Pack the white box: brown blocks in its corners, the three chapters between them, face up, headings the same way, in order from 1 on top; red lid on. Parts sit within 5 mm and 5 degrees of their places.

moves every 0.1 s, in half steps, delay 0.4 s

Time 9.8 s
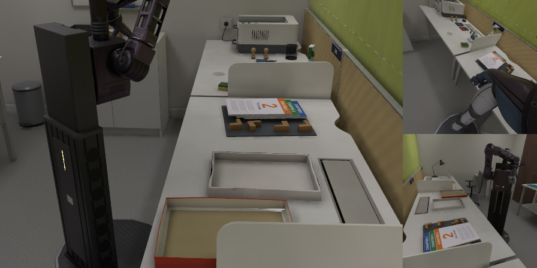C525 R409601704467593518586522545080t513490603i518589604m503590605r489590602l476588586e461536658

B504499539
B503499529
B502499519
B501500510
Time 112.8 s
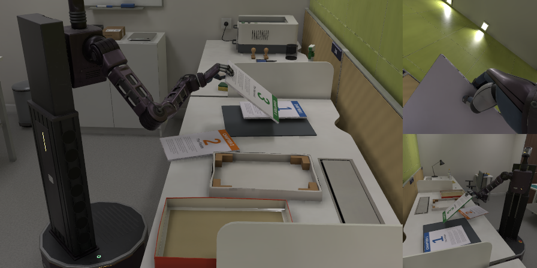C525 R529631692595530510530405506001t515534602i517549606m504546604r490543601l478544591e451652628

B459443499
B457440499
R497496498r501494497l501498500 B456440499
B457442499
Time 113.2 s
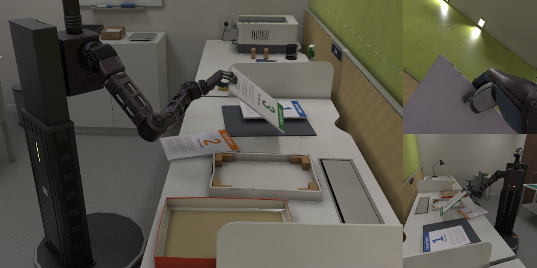C525 R531631666595530509530405506001t515534602i517549606m504546604r490543601l478544591e453652604

B459443499
B461446499
B462448499
B465453500
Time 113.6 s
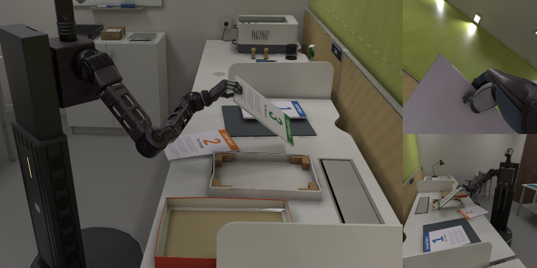C525 R534632635595530509529405506001t515534602i517548605m504546604r489543601l477544591e455652574

B469457500
B474463499
B478470499
B482476500
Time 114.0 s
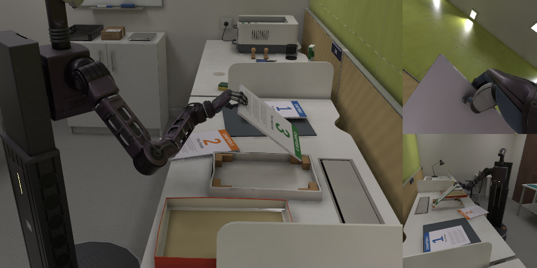C525 R536632608595530509529405506001t515534602i517548605m504546604r489543601l477543592e457652545

B488483500
B493491500
hold
hold
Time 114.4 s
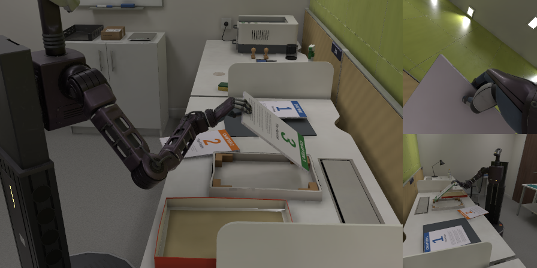C525 R537632589595530509529405506001t515534602i517548605m504546604r489543601l477543592e458652525

hold
hold
hold
hold
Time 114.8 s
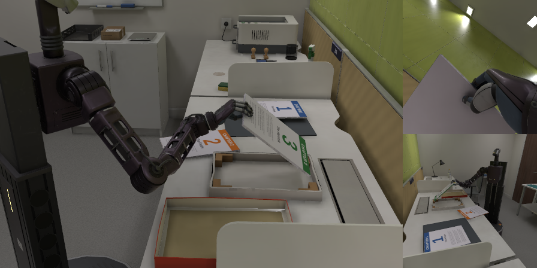C525 R537632585595530509529405506001t515534602i517548605m504546604r489543601l477543592e459652520

hold
R499524497498496503500
R503548495496492510500
R501562494
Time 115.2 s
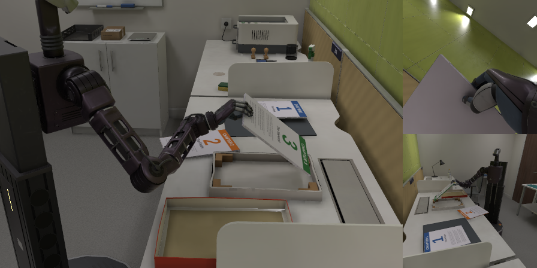C525 R537632585595530509529405506001t515534602i517548605m504546604r489543601l477543592e459652520

R498552499497496501500
R496540507494498499500
R497530512489500498500
R498526522484502499500
R495532530484502499500e505508522
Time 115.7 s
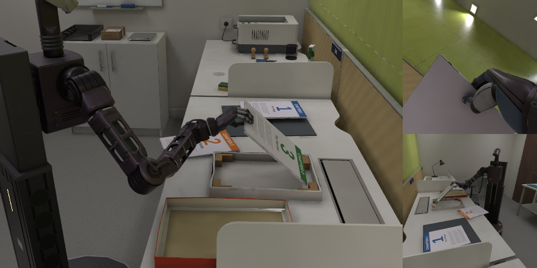C525 R538640584593535511534406508001t515533602i517548605m504546604r489543601l477543592e457653518

R477548526493508503500
R457566516506516506500
R444584507514522511500
R445588506517524511500t498529483i498474484m500492495l500499499
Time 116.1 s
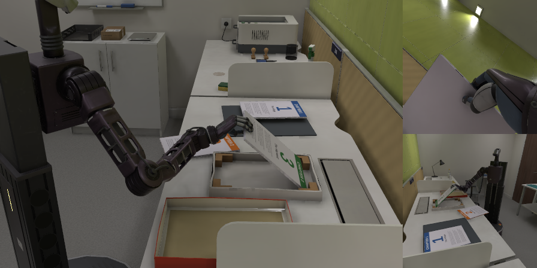C525 R538647586593536509535407515001t515533602i517548605m504546604r489543601l477543592e455655520

R456582506515522510500
R468568506512518507500t499532482i498477487e469524539
R482542503508512505500e484512523
hold
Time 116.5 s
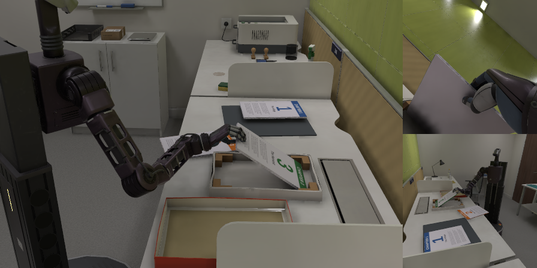C525 R531660590591541501540409510001t513532603i517547605m504546604r489544601l477543592e450662526

R497500501t501535480i498480488m501494497
hold
R497498501499500502500
hold
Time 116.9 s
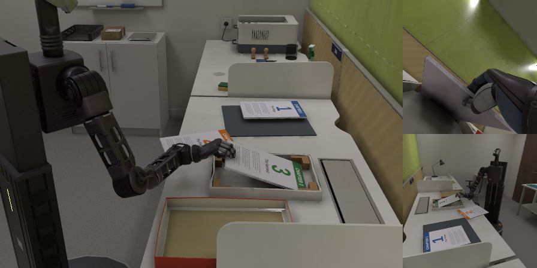C525 R525674590589546494546411497002t511529603i518544604m503545603r489544601l477543591e442667534

hold
hold
R497506501500500514500t499529486i498484491m501497499r502494497
R494516501501498529500t497521491i499488494m501499500r501495498
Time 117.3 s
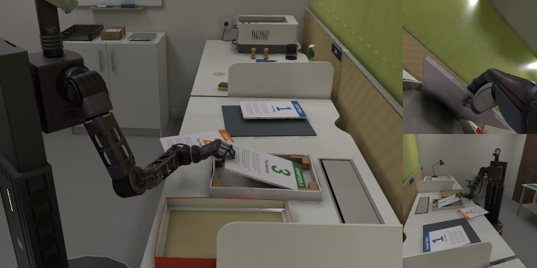C525 R524674590588546494546411497002t511529604i518544604m503545603r489544601l477543591e442667534

R493522503501496536500t498516494i499492496m501500500r501496498l500501501
R492524505502494539500t498514495i498494497m500501500r500498499l500502501
R492526505502494542500t499513496i498495498
R493528503501496543500t499512496i499495498m499500500r500498499
R496526502502498542500t500513497i500494498r501498499
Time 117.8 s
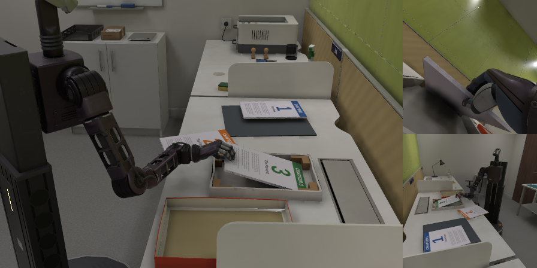C525 R524676590584554494554416497003t511528604i519544604m504545603r490544601l477543591e442668534

R499526502503500537500t500514497i500494498m500498500
R499526502501500529500r501498499e516494501
R497526501500500523500t500517496i500494498r500499499
hold
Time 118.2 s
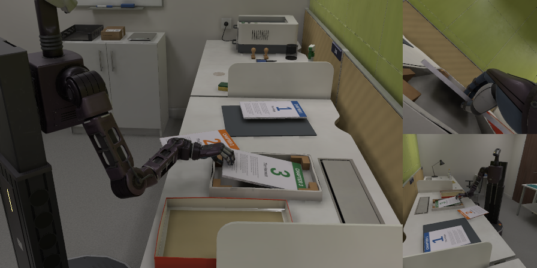C525 R522682591568573497573432498014t510522605i518548605m503550605r489547602l477545592e441667533

R499506502t501519496r500501500
R499500502t502519496i499493498
hold
Rr499501500
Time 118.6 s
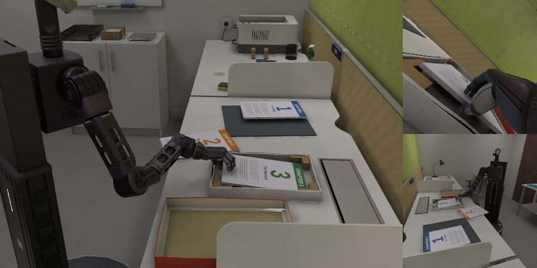C525 R521687591553585498585447498022t511517606i518550606m503552606r490547601l477545592e444667533

hold
Rt502518496
R502500501
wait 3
R497500501500502507500t501509499i500497499m500497499
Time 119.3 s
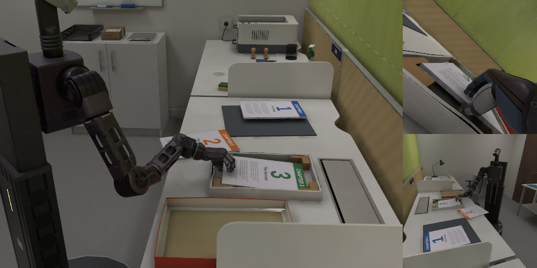C525 R521688591551586498586449498022t511517606i518551606m503553606r489548601l477545592e444667533

R494502501501506510500t500499500i500501500m500499500e492506516
R493502503501506510500t500498500i500502500m500502500r500502500l500502500e487510525
R492500505501506510500t500496500i500504500m500504500r500505500l500505500
R496490502t501494499i500512500m500511500r500509500l500515500e491508518
R497480501t501492498i500517499m500514499r500514501l499520501e489508517
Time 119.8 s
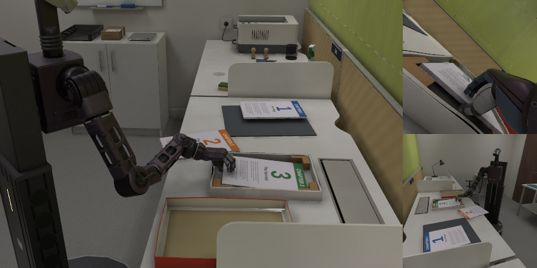C525 R521688591551586498586449497023t511517606i518551606m503554606r489548601l477545592e444667534

R497454501t501496499r500512501e485510524
R496432502t501499499i500506499r500511500l501512499e485508531
R494438501t501502500i500501500r500507500e488508530
R494460501e491506522
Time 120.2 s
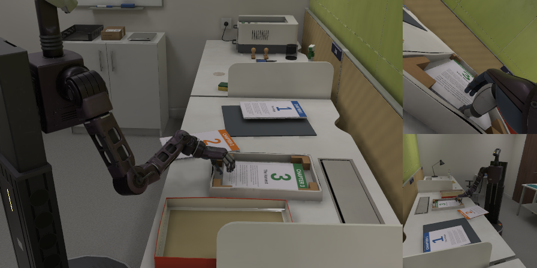C525 R520688591545589497589455494033t511512606i518556606m503559606r489553601l477551592e442668538

R496482500
hold
hold
hold
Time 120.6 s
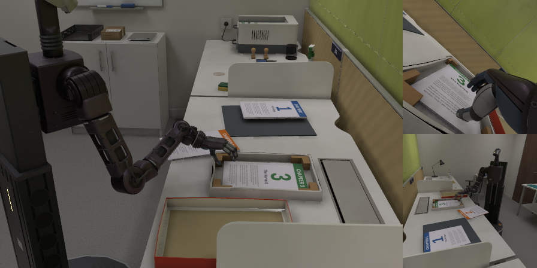C525 R520678591545589497589455494048t512508604i518569605m503569605r489568602l477570592e439670543

R499488502e499500509
R499478502e498500515
R499480502
hold
hold
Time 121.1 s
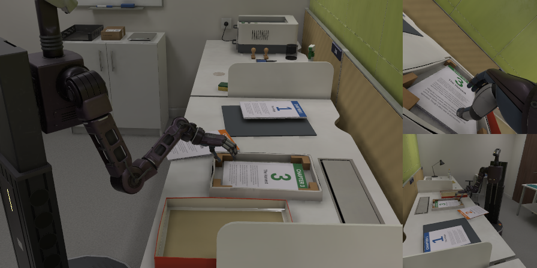C525 R519675591545589497589455494047t513509604i518569605m503569605r489569602l477571591e438671544

hold
B498503500
B494513500
B487527500
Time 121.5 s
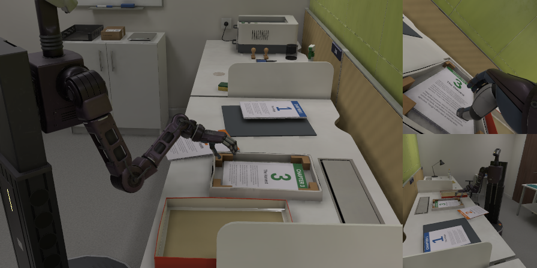C525 R519672591545589497589455494047t513509604i518569605m503569605r489569602l477571591e438671546

B480540501
B476548501
B474553501
B474553500
B475549501
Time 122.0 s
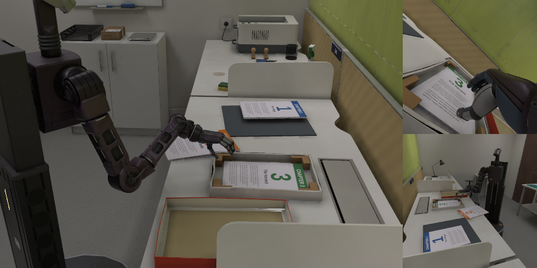C525 R515673593545589497589455493047t513509604i518569605m503569605r489569602l477571591e433671549

B479540501
B486528501
B493514500
hold
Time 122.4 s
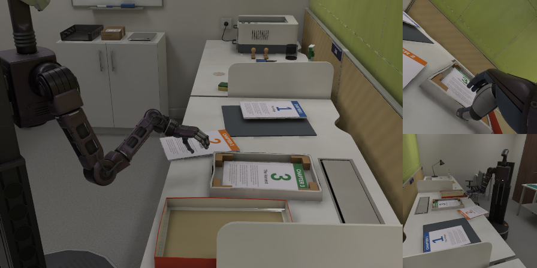C525 R492672603545589497589455494047t513509604i518569605m503569605r489569602l477571591e411671558

hold
hold
hold
hold
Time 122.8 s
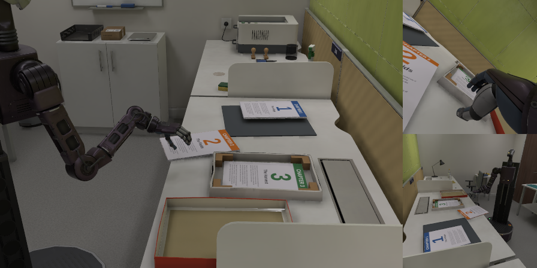C525 R478672609546589497589454494047t513509604i518569605m503569605r489569602l477571591e398671564

R463506536501492487500t500506500i500495500m500495500r500495500l500494500e459512510
R434516568502484471500
R415522588503478462500t500505500i500495500m500495500r500495500l500494500e431518497
R412522592503476462500t500504500i500495500m500495500r500495500l500496500e466508479
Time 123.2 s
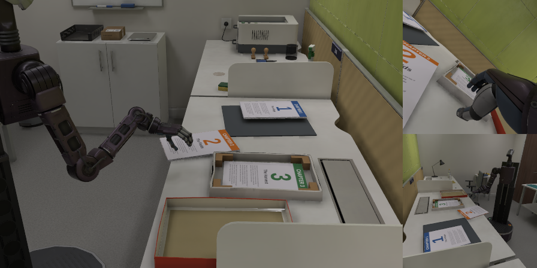C525 R480673609545589497589455494047t513509604i518569605m503569605r489569602l477571591e398671563

R415522588503476462500i500498500m500499500e496500476
R417524588504476463500t501517496i499491499m501495499e495500492
R422528584503478464500t500507499i500496500m500497500e486502510
R433532578503480469500t501518495i500490498m500493499e486504522
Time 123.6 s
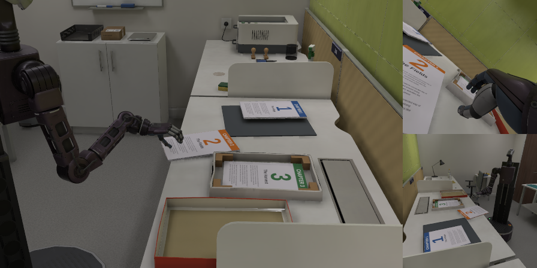C525 R470675619559581502581441501037t513515605i518564605m503564605r489564602l477565591e388673564

R462538554502486478500t499492502i500504501m500501501
R491542530i500505501m500502500
R507538511499498497500
R507526507500498500500m500501500
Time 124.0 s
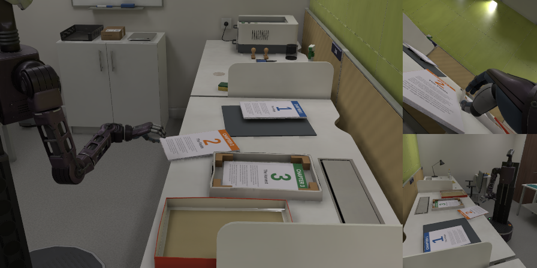C525 R454679637576564514563423511019t513526603i517556605m503560605r489561602l477562591e386674563

R504512505
R501504503
hold
hold
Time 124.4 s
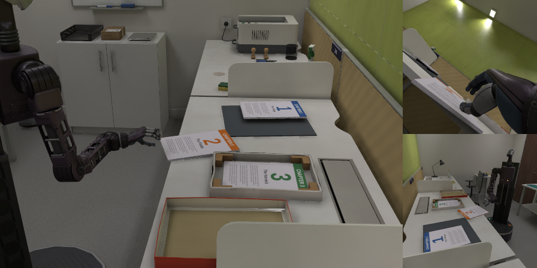C525 R450686644581556519554417514027t512520604i518559606m503560605r489561602l477562591e386674567

R506524501499500497500
R512546503
R525546506
R534528509
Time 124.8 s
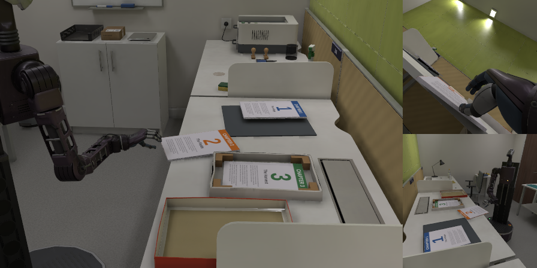C525 R451688645581556520554417514029t512518605i518560606m503560605r489561602l477562591e386674567

R542512512
R544504513
R536500511
R526500507
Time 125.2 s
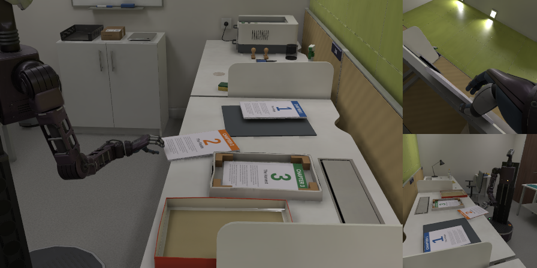C525 R454695646581554520553416514029t512518605i518560606m503560605r489561602l477562591e388673570

R514498504
hold
hold
hold
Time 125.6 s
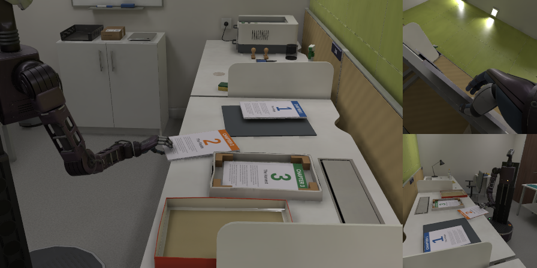C525 R462696648581555520553416514029t512518605i518560606m503560605r489561602l477562591e393672574

Rt500506500i500494500m500495500r500495500l500495500
hold
Rt500506500i500494500m500495500r500495500l500495500
Rt501500500i500494500m500495500r500495500l500495500
Rt500499500i500494500m500495500r500495500l500495500
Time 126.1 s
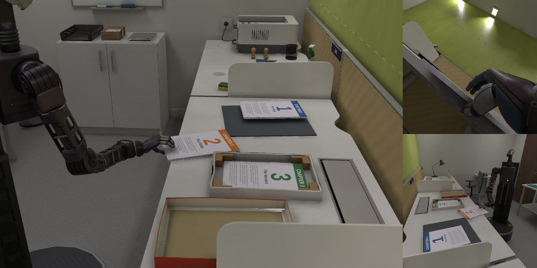C525 R463696648581555520553416514029t512518605i518560606m503560605r489560602l477562591e394672574

Ri500498500m500495500r500495500l500495500
Rm500495500r500495500l500495500
Rt501511498i500493498m500498499r500493500l500493500
Rt503528490i499484494m500494497l500495500
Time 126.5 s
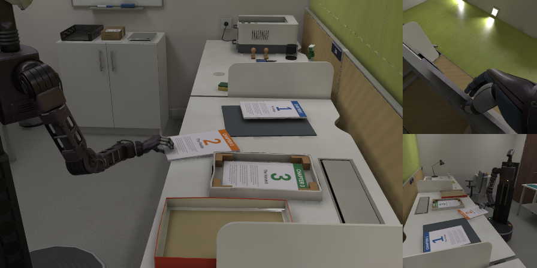C525 R463696648581555520553416514017t513523605i518552606m503553605r489553602l477555592e394672574

Rt505540479i498477489m501489494r501494497
R502482501500500500500t506540477i498475487m501487493r502490496
R507450504499496497500t504534480m501486492r502489495
R511420505498494496500t503532481i498473486m500485492r501491496
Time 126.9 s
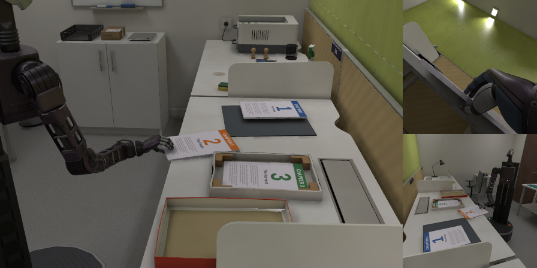C525 R463696648581554520553416514014t513523605i518550606m503551606r489548603l476548592e394671574

R515404502497492493500t503531482i498474486m500487493r501491496
R518402504498492492500m501489495
R526402507498490487500t504532481i499477487m502492496
R534402509498490485500
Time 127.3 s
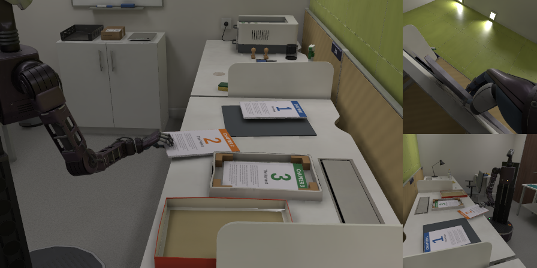C525 R464689648583551521549414515006t514531602i518549606m504550604r490547602l477546592e395672573

R541402509497488482500e555478492
R546404512497486479500e562472491
R549408512498484477500t502529483i499477487r501494497e565468491
R541408509498488480500e555470494
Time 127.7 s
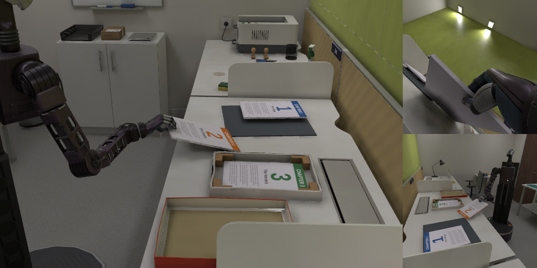C525 R469671649585546526542411519002t514532602i517547605m504546603r490544601l477546592e399670569

R529402502500494486500t501526485i499475486
R532410490503502492500
R551434471507510497500
R572460456508518498500t499526486i499474486
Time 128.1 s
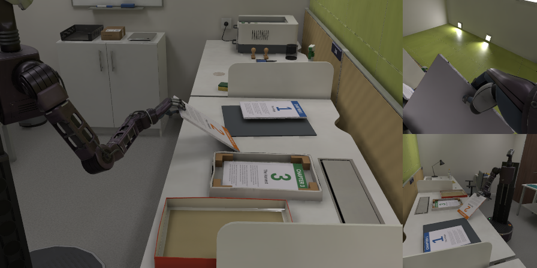C525 R479652652588535533528407525000t515535601i517548605m504547604r490544601l477546592e410665568

R584474448508524498500
R587482448508524498500e525478509
R587484448510524499500e529476511
R583482450509522496500
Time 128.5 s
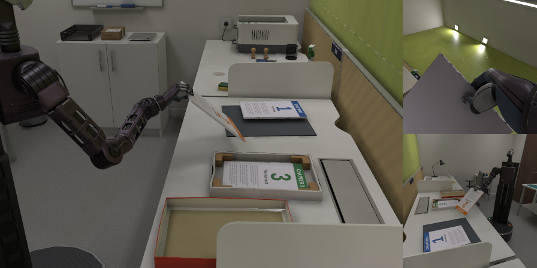C525 R488637648590532531525406522001t516534601i517548605m504547604r490544601l477546592e418661568

R576484453508522498500
R558486463507518497500t498526486r501493496
R536488476504512498500
R515492488
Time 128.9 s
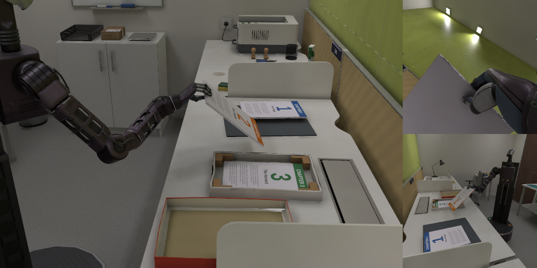C525 R506634638593531518529405513001t515534601i517548605m504547604r490544601l477546592e423657569

R502494497501502498500
R496496500502500497500
hold
R496496500500500496500t497525487i498474485
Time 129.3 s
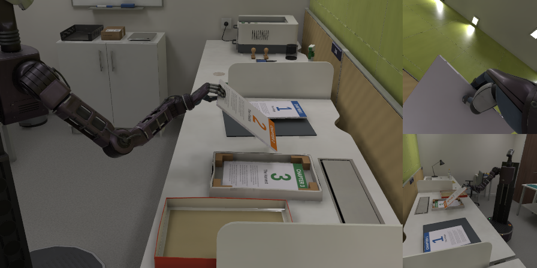C525 R517632631595530509530405506001t515534601i517548605m504546604r490543601l477546592e427653572

hold
hold
hold
hold
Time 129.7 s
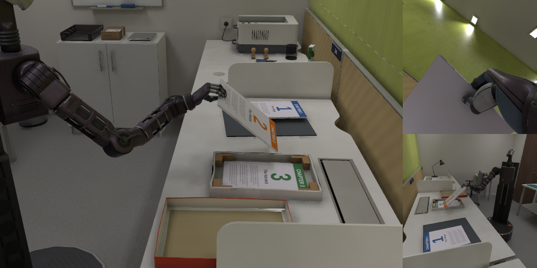C525 R518632631595530509530405505001t515534601i517548605m504546604r490544601l477546592e427653573

R496494500
R494492499
hold
hold
hold
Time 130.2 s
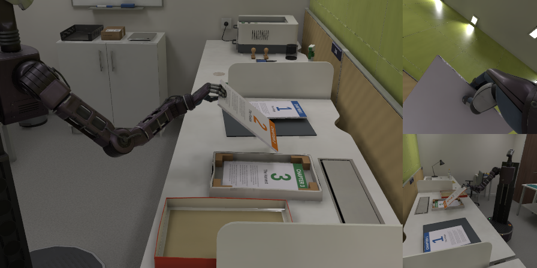C525 R518632631595530509529405505001t515533601i518548605m504546604r490544601l477546592e427653573

B499497500
B496489500
B492476500
B488463499
B484453499
